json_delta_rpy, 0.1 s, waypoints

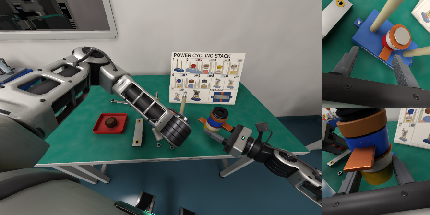R 417 -96 119, 46 87 -17, 88 -47 0, 53. L 386 92 94, 57 28 -77, 64 -74 20, 65. Base. Head 17 46. Camera 118 24 491, 66 21 -72, 30 -95 0

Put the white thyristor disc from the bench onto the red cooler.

{"right": {"position": {"x": -1.7, "y": 10.2, "z": 1.8}, "rotation": {"roll": 0.1, "pitch": -0.1, "yaw": -0.4}, "grip": 0.39}, "left": {"position": {"x": -32.7, "y": 23.9, "z": 4.5}, "rotation": {"roll": -15.8, "pitch": 3.4, "yaw": 31.7}, "grip": 0.60}, "head": {"pan": -0.1, "tilt": -0.2}}
